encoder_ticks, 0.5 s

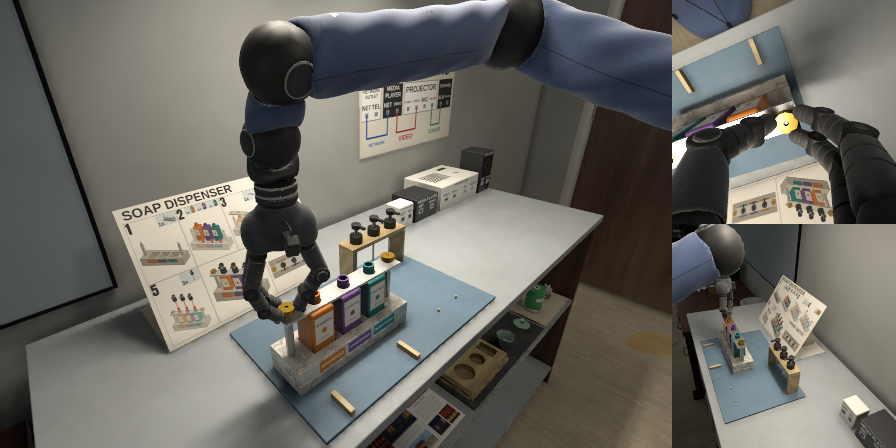R joints 112 -14 -95 84 -81 22 114, 603 374 987, 0 1 -100, 27 96 1, 16, tips 0 -20 175, 15 20 178, -15 17 177. Torso joints 582. Base. Camera 165 552 1341, 77 -48 -42, -54 -84 -3
3319,1885,967,2998,1121,2296,3346,16,0,-20,175,15,20,178,-15,17,177,582,0,0,2048

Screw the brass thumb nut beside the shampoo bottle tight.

3375,1880,907,3016,1200,2352,3707,3,0,-20,176,15,19,178,-15,17,177,582,0,0,2048
